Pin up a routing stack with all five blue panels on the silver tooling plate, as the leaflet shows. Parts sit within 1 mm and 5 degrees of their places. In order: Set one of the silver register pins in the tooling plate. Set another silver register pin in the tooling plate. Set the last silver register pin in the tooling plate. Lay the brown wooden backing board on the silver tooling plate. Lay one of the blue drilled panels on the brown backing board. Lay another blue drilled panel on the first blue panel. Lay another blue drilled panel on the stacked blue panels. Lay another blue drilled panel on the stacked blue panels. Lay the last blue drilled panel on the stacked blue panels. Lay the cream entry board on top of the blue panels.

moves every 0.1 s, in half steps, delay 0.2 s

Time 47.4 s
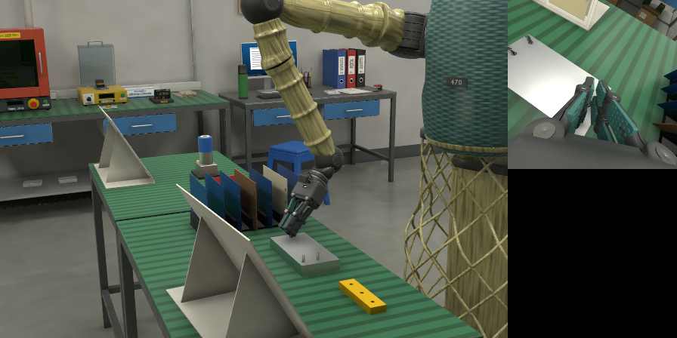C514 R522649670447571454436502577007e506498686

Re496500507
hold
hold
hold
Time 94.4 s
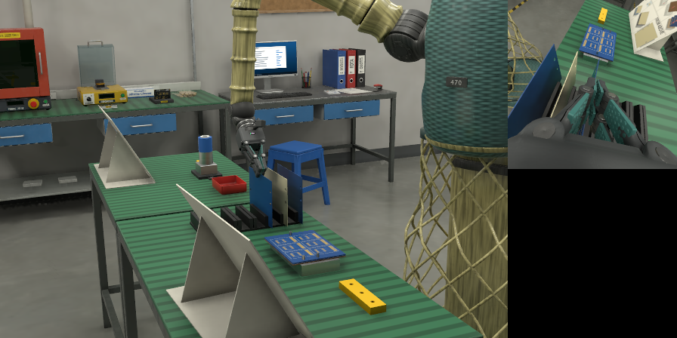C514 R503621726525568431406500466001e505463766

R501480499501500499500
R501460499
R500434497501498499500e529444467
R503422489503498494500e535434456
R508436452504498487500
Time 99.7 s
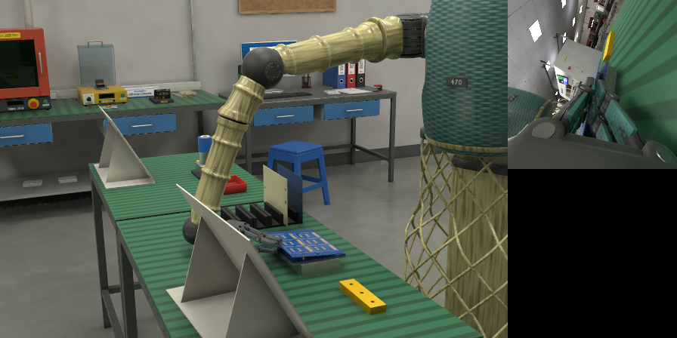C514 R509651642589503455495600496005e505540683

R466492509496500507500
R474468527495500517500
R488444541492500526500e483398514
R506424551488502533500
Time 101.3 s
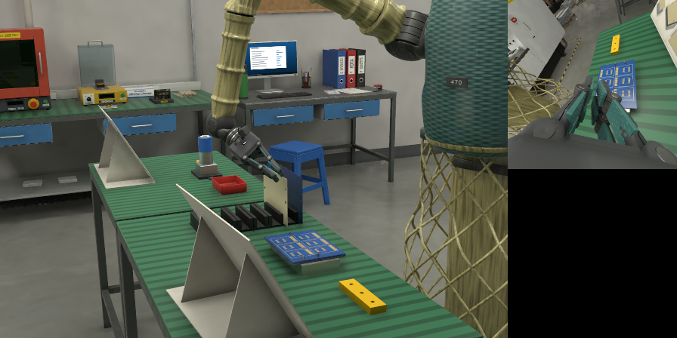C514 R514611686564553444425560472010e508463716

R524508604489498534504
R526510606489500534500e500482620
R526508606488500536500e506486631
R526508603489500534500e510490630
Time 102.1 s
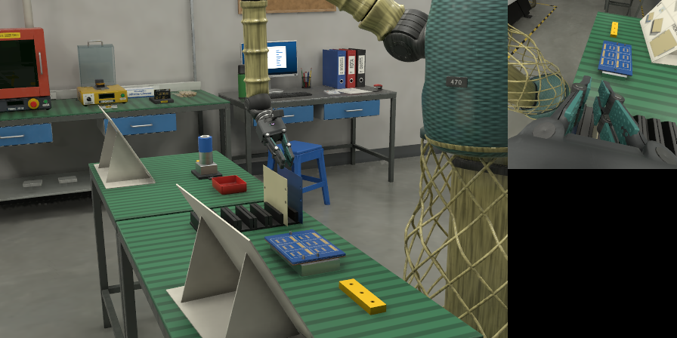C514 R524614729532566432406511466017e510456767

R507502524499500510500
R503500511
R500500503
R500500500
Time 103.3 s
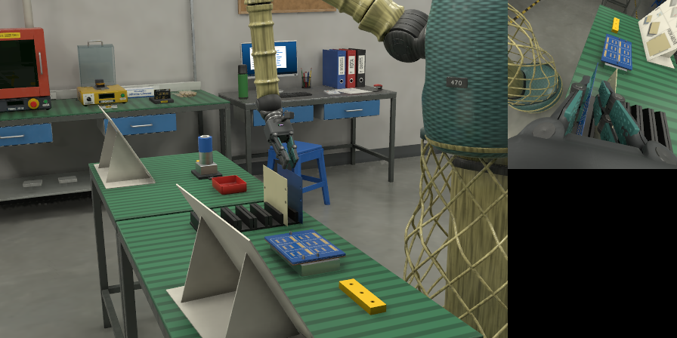C514 R526618736526567430406500466017e510459776

R503506497
hold
hold
R500498500500502500483
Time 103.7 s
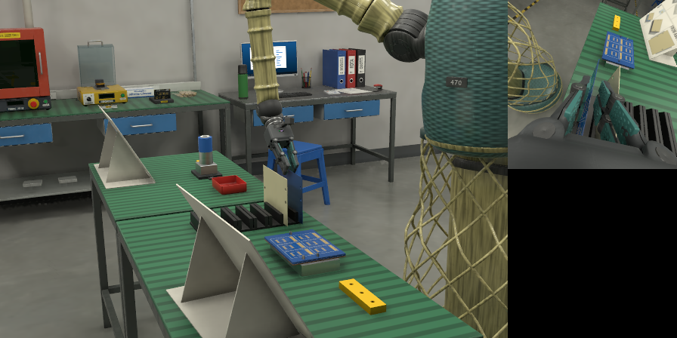C514 R527621735526567430406500466017e509463778

hold
R503500500500500500500
hold
R501500499
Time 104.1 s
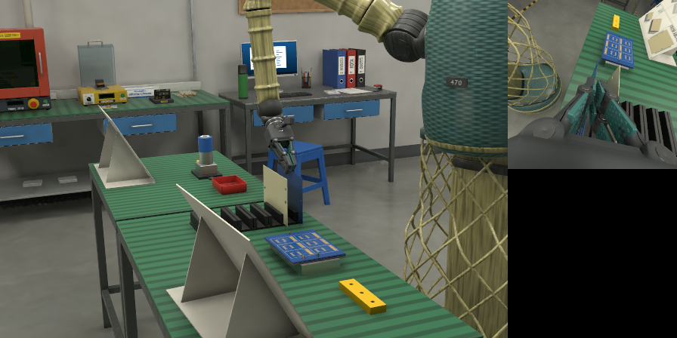C514 R526621735525566430406500467001e509462778

hold
hold
hold
R501484499
R501464499501498499500
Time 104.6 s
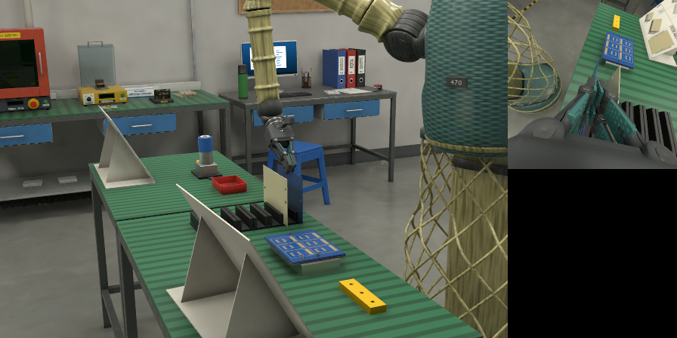C514 R526621735525567430406500466001e509462778

R500438497501498496500e525440454
R501422487501498493500e532428442
R509436456504498484500e519444415
R516464421508498474500e500474394
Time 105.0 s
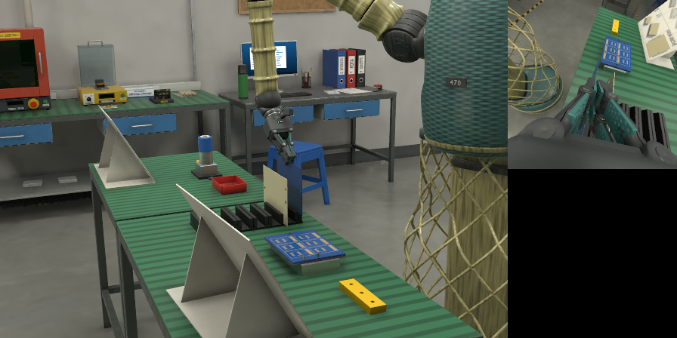C514 R526610735528567431406503466001e514451769

R517488399512500467500e488498386
R515498395512500464500e486510383
R517502397512500464500e487520384
R521502395511500466500
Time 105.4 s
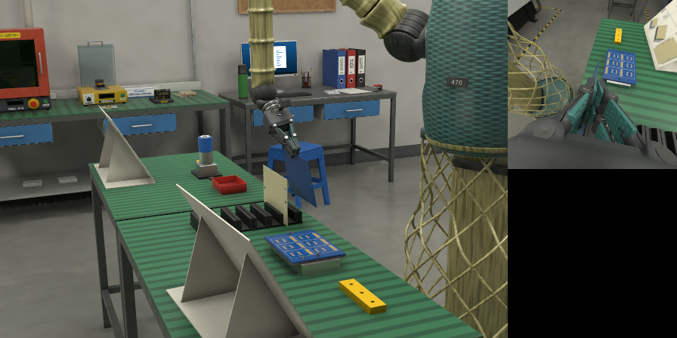C514 R530605715543564437410527466001e513448745

R521500392511502466500
R520500391511502466500e498530398
R511508397512502464500e497540405
R500518405512502464500e492552414
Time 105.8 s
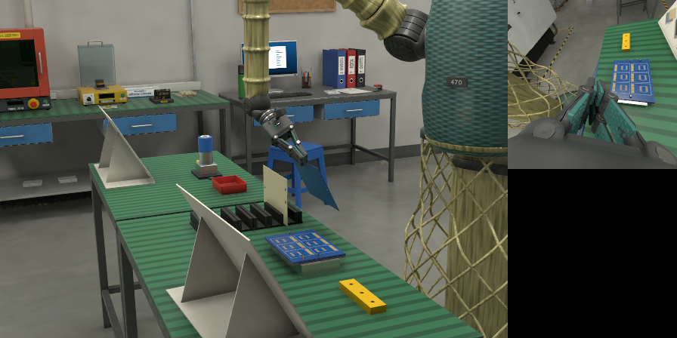C514 R534605693559556443421552470001e512453720

R482534415509500465500e482574424
R466550423509500465500e474596430
R456560427512502464500e472606437
R451562430514502466500e474612447
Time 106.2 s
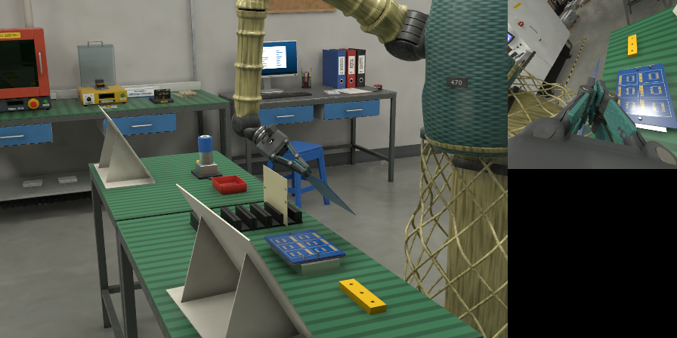C514 R531612674573544448438574475001e509469702

R452564431511502466500e475618457
R452564431511502466500e480622461
R452562431512502464500e485626463
R454562433512502467500e488628472
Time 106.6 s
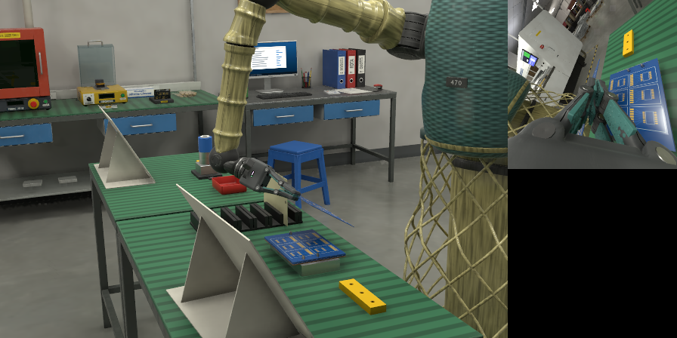C514 R521626659583528452460590483001e505494691

R460564441511502469500
R467562451509504470500
R477558464508504474500
R483550475508502480500
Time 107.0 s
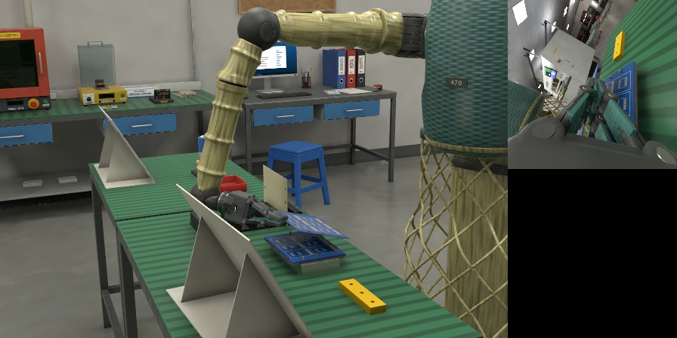C514 R513638647588513455480598490001e503514686

R488536486505502486500
R494522492503502491500
R497510497501502496500
R499504499
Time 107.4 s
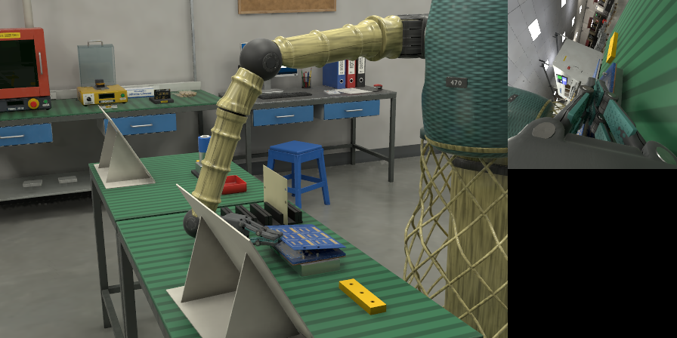C514 R510648642589503454494600496001e504536684

hold
hold
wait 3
R500504500501502499500
R499510501
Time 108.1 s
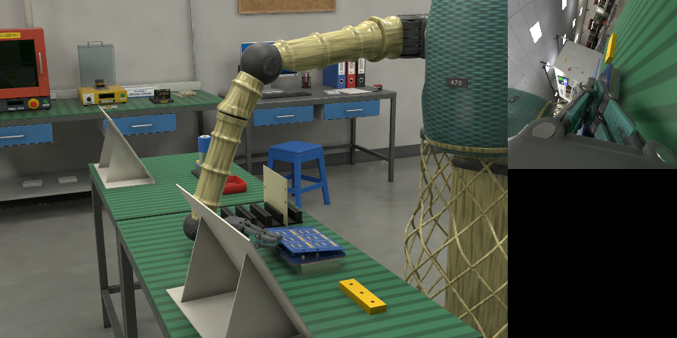C514 R510648642589503454495600496001e505537684

R499510501
R500508500
hold
hold
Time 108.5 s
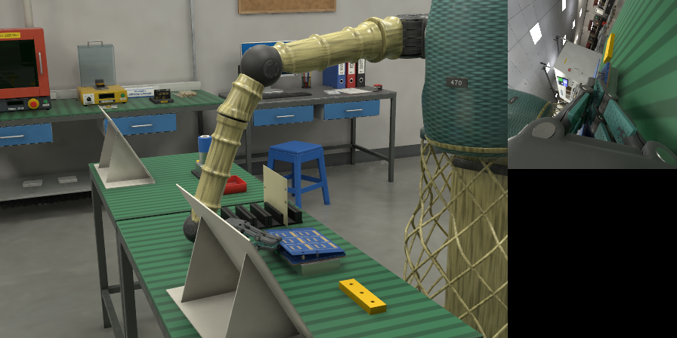C514 R509650642588502453495600496001e505539684

hold
hold
R500500500500500500509
hold
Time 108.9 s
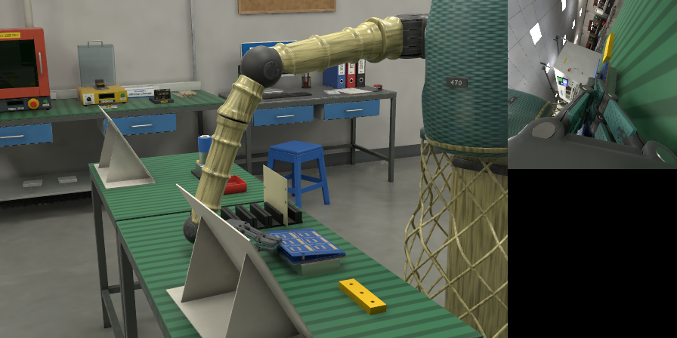C514 R509651642588503453495600496001e505539684

hold
hold
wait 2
R493500496
R483500495
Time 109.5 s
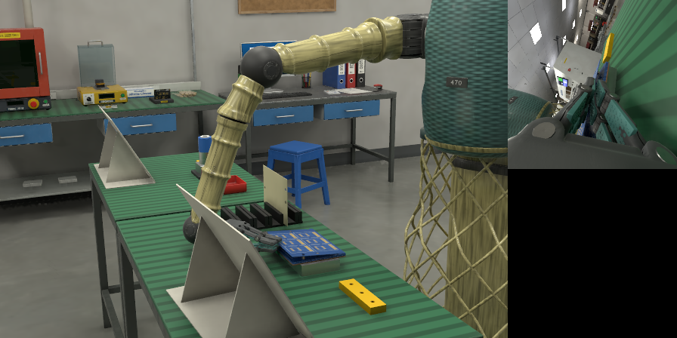C514 R509651642588502453495600496005e505539684

R473498499499500504500e493506513
R468492508497500509500
R472470526495500517500
R486444540492500526500
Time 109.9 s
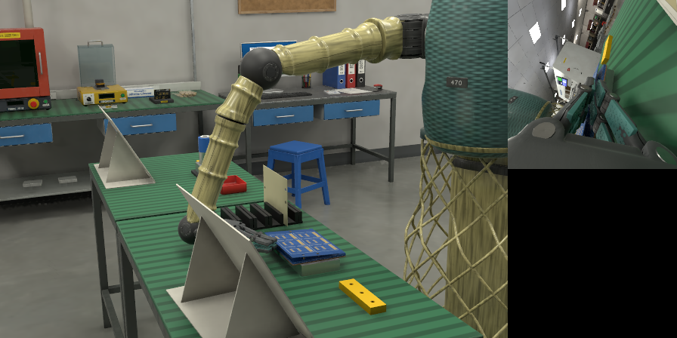C514 R504650642588505453492600495005e504540687

R499424550489500531500
R512416554488500536500e492352526
R516412555489500537500e500348528
R515414556488498536500e509354531
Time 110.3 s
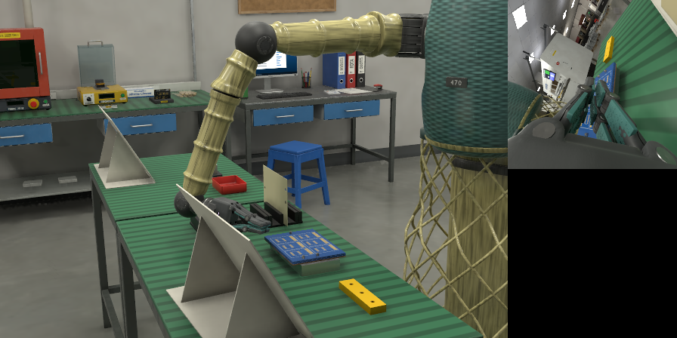C514 R503636652585520451471595488005e501515690

R515422559488498536500e513368538
R515430562488498536503e516378544
R515442568489498534500e518390548
R515450573491498535504e518402553
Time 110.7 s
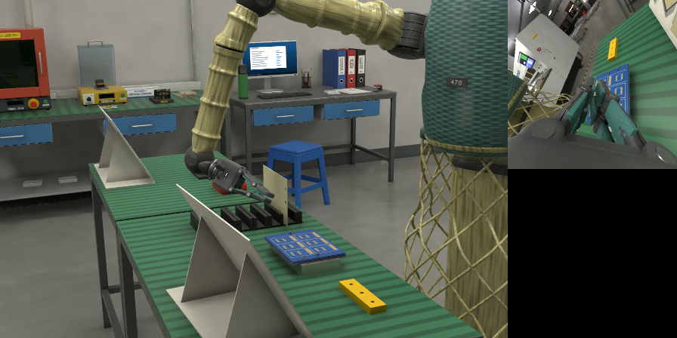C514 R506620665577537448447582480005e503486699

R514462580491498535500
R513472585488498536500
R513484588488498536500
R511494592489498534504e505454583
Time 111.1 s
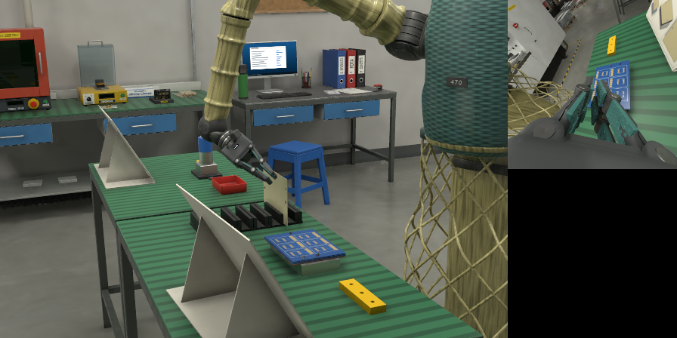C514 R509611682565551444427563474008e506467712

R511502595489498534500e503462595
R513506599489498534500e501470602
R513508599491500535500e503476609
R513510599491500535504e506482614
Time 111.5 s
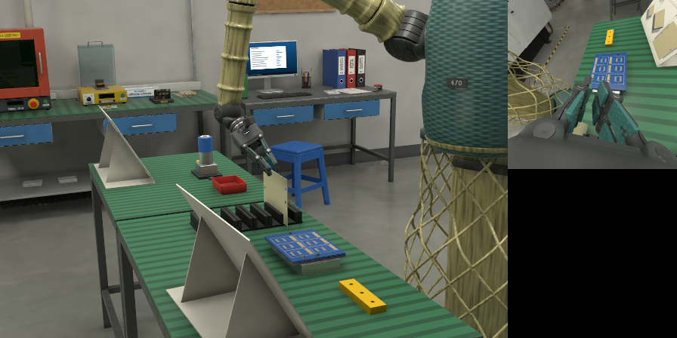C514 R511611702550561439414540469012e507459733

R513508596491498533500e509488617
R511508592491498533500
R510506576492500528500
R508506561493500521500
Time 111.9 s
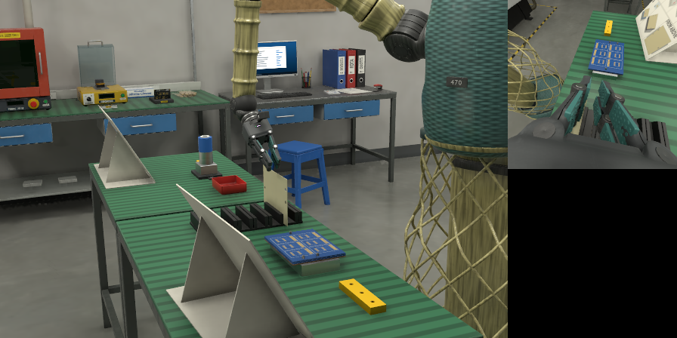C514 R513613723534567434407514466016e509456759

R506502540497498514500
R503502523499500507500
R503500508499500504500
hold
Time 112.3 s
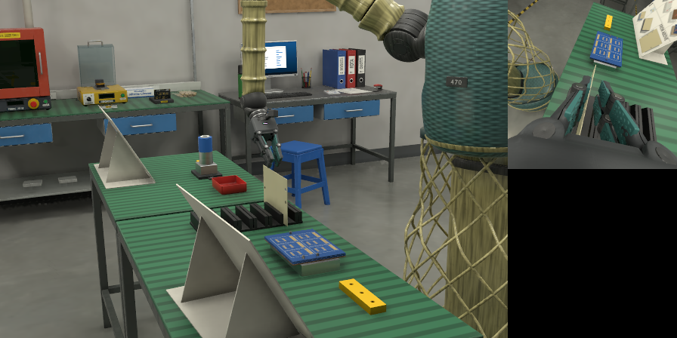C514 R514614732526568431406501466016e511456771

hold
hold
hold
hold
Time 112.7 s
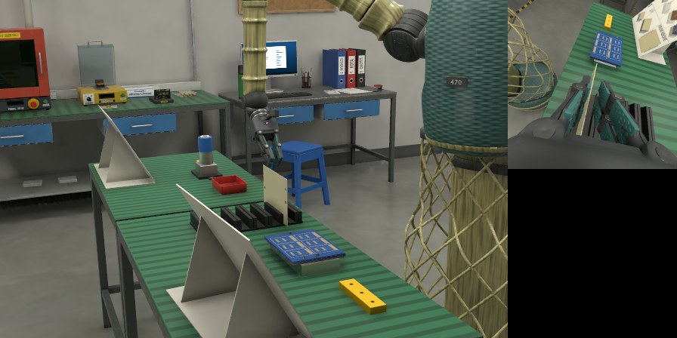C514 R514614733525568431406501466016e511456772

R503506491
R507512484e494512506
R507520482503500500500e492518509
R507526484
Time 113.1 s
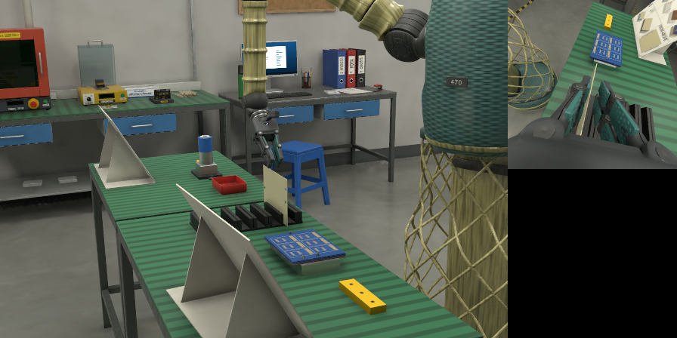C514 R515616731525568431406501466016e510457772

R504522490
R501516496
hold
hold
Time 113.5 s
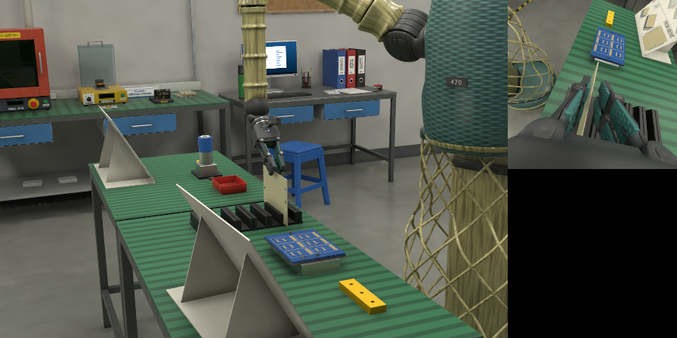C514 R515621729525568432406501466016e508461774

R503498500500500500484
hold
R501500499
hold
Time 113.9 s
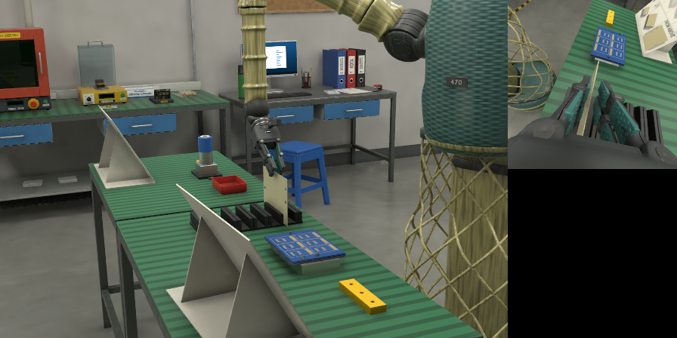C514 R516621729525568432406501466001e508461774

hold
hold
R501484499
R500464500501498499500
R500438497e528442463
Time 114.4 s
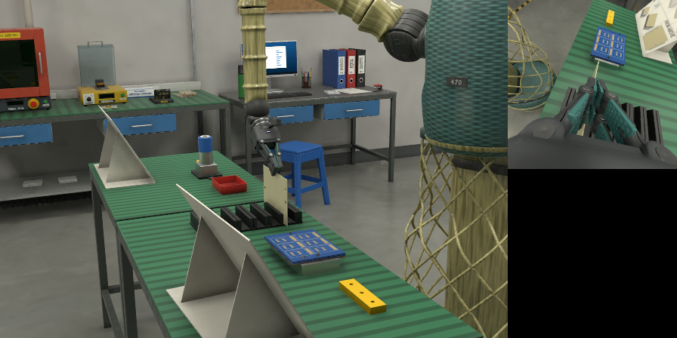C514 R515620729525568431406501466001e508460773

R501422487503498494500e536432449
R501436456505498483500
R500464419507498473500
R497488394509500467500
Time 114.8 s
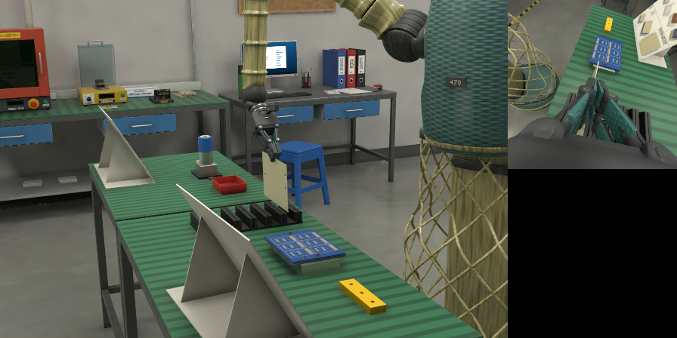C514 R515606726530568434407507465001e514448761

R494500391511500466500e486516377
R497502391511500466500e488524383
R500500391511502466500e493528390
R501500390511502466500e497532394
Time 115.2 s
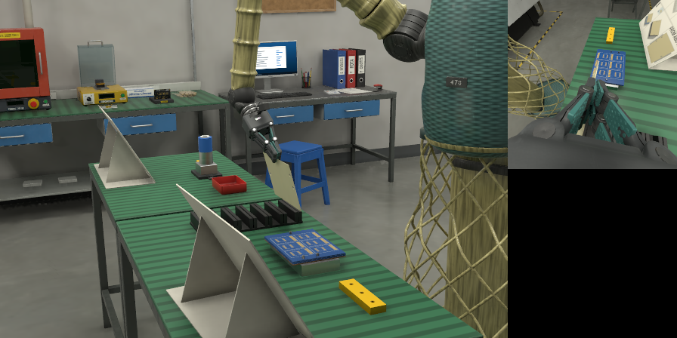C514 R514605703548564440412534466001e512450733

R498502390511500466500e499538401
R496508395512500464500e496546410
R496516404512502464500e490558421
R495534419511502466500e481578431
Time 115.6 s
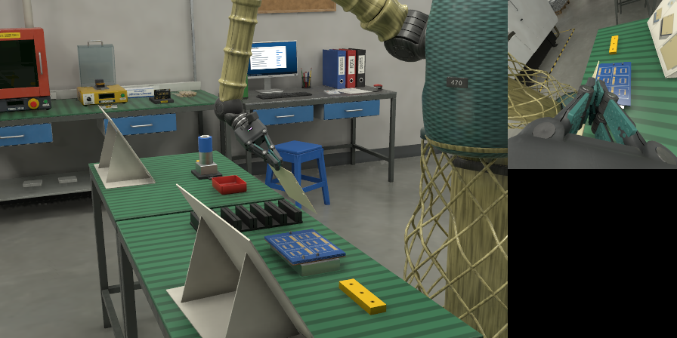C514 R514606680564555446424559471001e512459711

R493550432511502466500e475592442
R492560442512502464500e471604452
R491564446512502464500
R491564446511502466500
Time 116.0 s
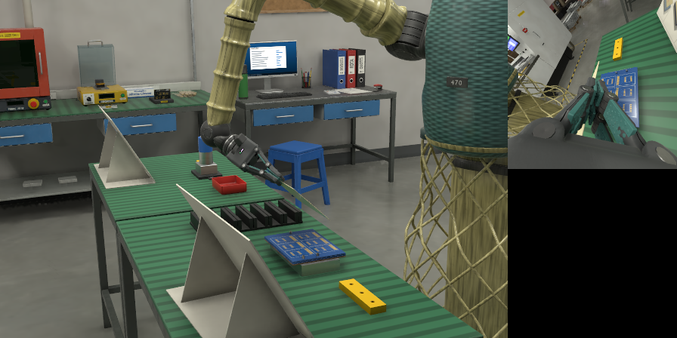C514 R513615664577541451443579477001e507478697

R491564446511502466500
R491562446511502466500
R491562449512502467500
R492564456511504469500e494614486
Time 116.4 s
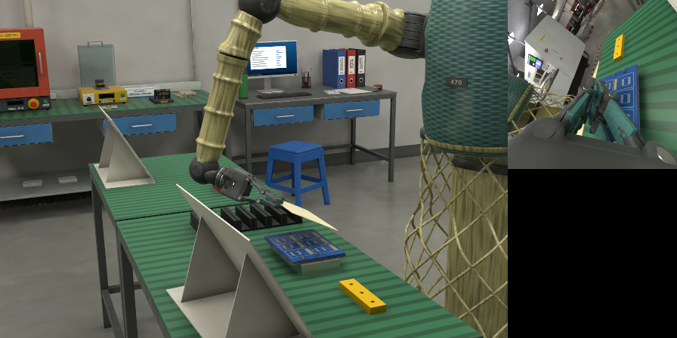C514 R511629652586524454466593485001e504503687

R495562462511504472500e494612494
R495558473508502474500
R497550480507502479500
R500538489505504486500
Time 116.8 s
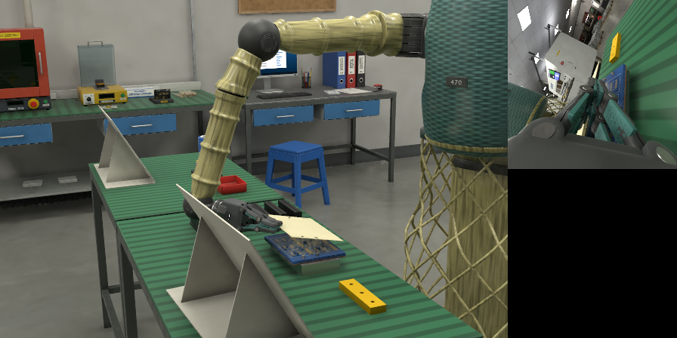C514 R510641644589510456485599493001e504521685

R498522493503502491500
R499510499
hold
R500500500
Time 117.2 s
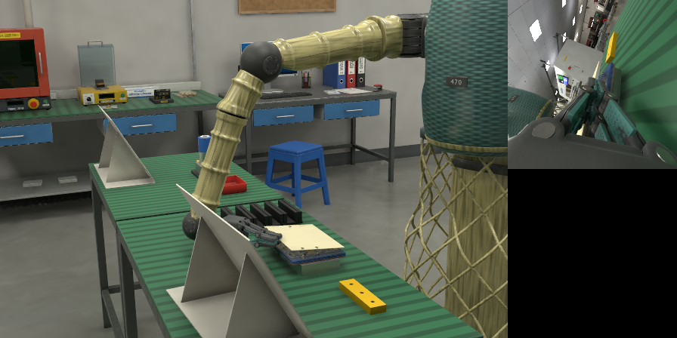C514 R509648642589503455495600496001e505537684

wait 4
R501502496501500499500
R503506491
R504506490501500499500
R503506491501500499500
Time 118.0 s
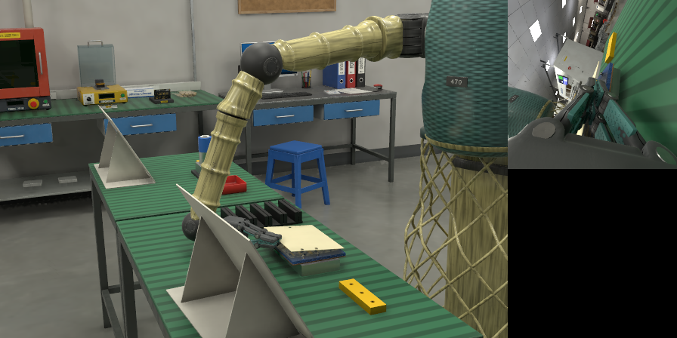C514 R509649641589503455495600496001e505538684

R501506496
R501506499
hold
hold
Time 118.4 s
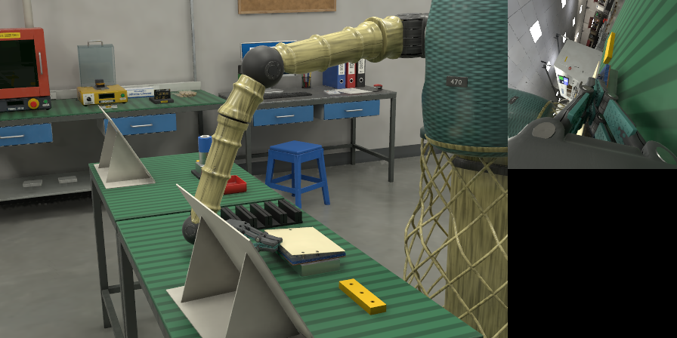C514 R510650640589503455495600497001e506540683

hold
R501500499500500500509
hold
hold
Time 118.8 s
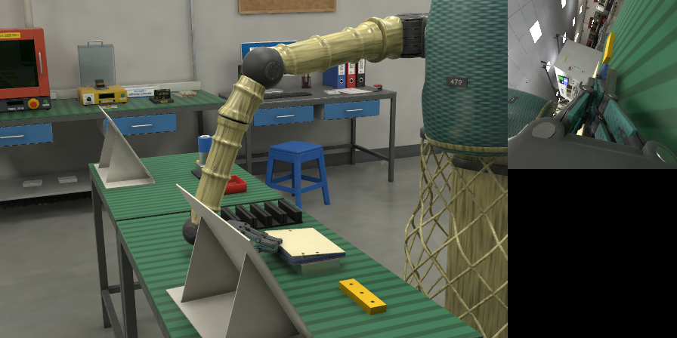C514 R510650640589503455495600497001e506540683

hold
R501500501
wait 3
R496500499
R490500496
R484500493
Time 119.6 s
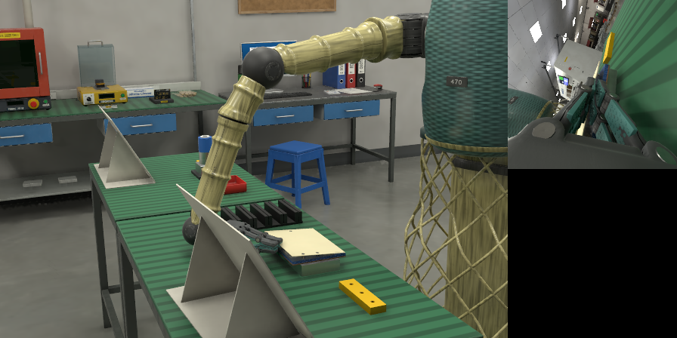C514 R510650640589503455496600497004e506540683

R484502493
R486502495
R489500495
hold
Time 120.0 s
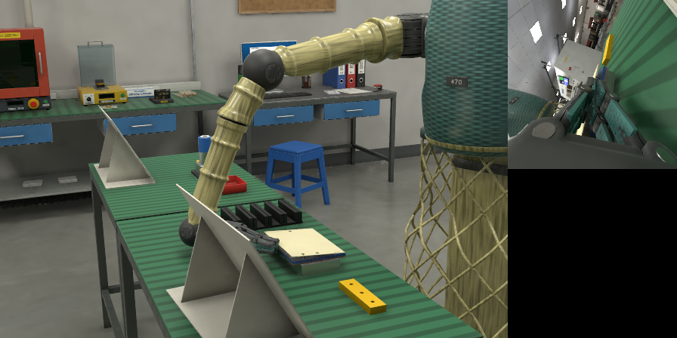C514 R507651639589503455496600497005e506542684

R501500499500500500535
hold
hold
R500498500
